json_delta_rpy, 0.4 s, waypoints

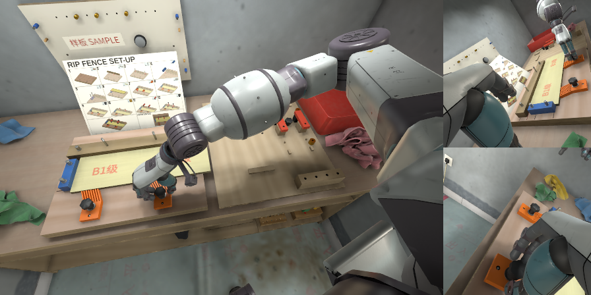R 452 23 85, 0 -1 -100, 30 95 -1, 37, tips 21 29 153, 34 87 155, 9 86 154. L 636 511 241, 9 -33 -94, -22 91 -35, 119, tips 21 14 152, 30 -130 154, 6 -130 154. Base. Head -27 54. Camera 145 -34 653, 53 -27 -81, -46 -89 0

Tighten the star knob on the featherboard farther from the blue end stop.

{"right": {"position": {"x": 2.2, "y": -0.8, "z": 0.9}, "rotation": {"roll": 0.5, "pitch": 0.5, "yaw": 28.3}, "grip": 0.30, "thumb": {"thumb_x": -0.1, "thumb_y": 1.1, "thumb_z": 0.0}, "index": {"index_x": 0.0, "index_y": -1.0, "index_z": 0.0}, "middle": {"middle_x": 0.0, "middle_y": -1.0, "middle_z": 0.0}}, "left": {"position": {"x": -0.2, "y": 0.0, "z": 0.2}, "index": {"index_x": 0.0, "index_y": 0.1, "index_z": 0.0}, "middle": {"middle_x": 0.0, "middle_y": 0.1, "middle_z": 0.0}}, "head": {"pan": 0.1, "tilt": 0.0}}
